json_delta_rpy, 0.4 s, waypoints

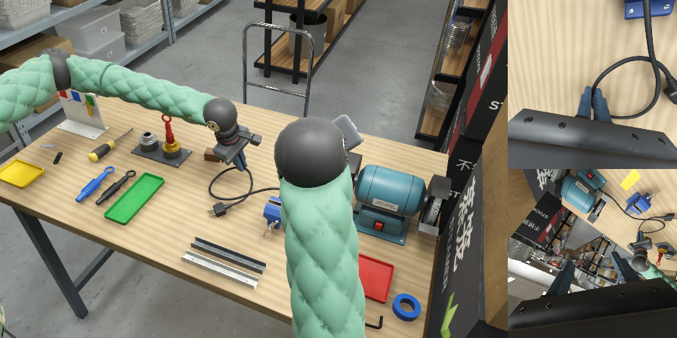R 786 -56 414, 60 58 -56, -77 23 -59, 68. L 794 334 61, 28 3 -96, -87 -42 -27, 6. Camera 437 -478 833, 33 67 -66, 90 -44 0

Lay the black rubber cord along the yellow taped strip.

{"right": {"position": {"x": -0.7, "y": 67.5, "z": -47.4}, "rotation": {"roll": -20.9, "pitch": -3.8, "yaw": 6.5}, "grip": 0.54}, "left": {"position": {"x": -46.9, "y": 24.5, "z": 7.9}, "rotation": {"roll": -5.5, "pitch": 0.8, "yaw": 21.7}, "grip": 0.00}}
